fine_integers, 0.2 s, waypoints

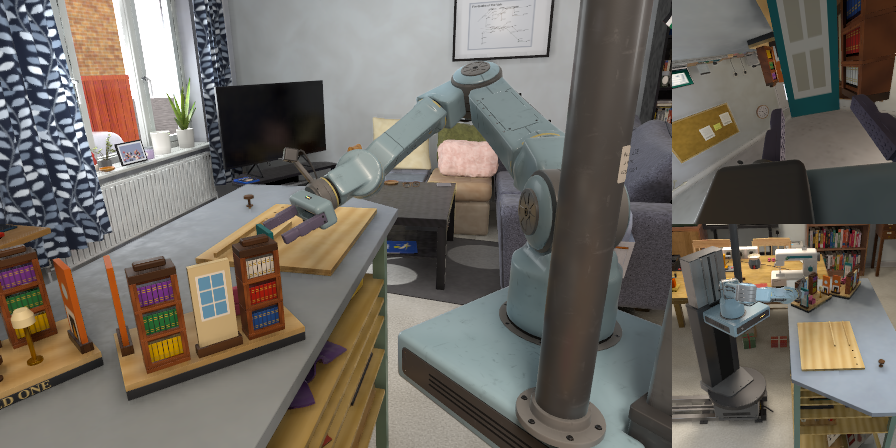R 408 298 148, 3 95 -31, -100 3 1, 66. Camera -281 599 393, 80 -50 -32, -54 -84 -4
40837,29758,14804,-14038,14589,10279,6644

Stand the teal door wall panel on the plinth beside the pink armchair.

40818,29728,16453,-14944,15584,9533,6644
